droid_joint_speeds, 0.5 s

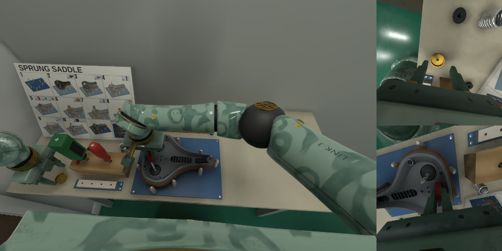R joints 70 -15 -96 70 -144 99 58, 352 151 84, 0 0 -100, 0 100 0, 12. L joints 42 89 -82 108 86 -55 -48, 274 485 36, 1 0 -100, 100 1 1, 54. Torso joints 379. Base. Camera 123 5 615, 56 4 -83, 6 -100 0

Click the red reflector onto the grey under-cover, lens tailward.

[0.00, 0.00, 0.00, 0.01, 0.00, 0.00, 0.00, 0.76, 0.00, 0.00, 0.00, 0.00, 0.00, 0.00, 0.00, 0.51, 0.000, 0.000, 0.000, 0.000]
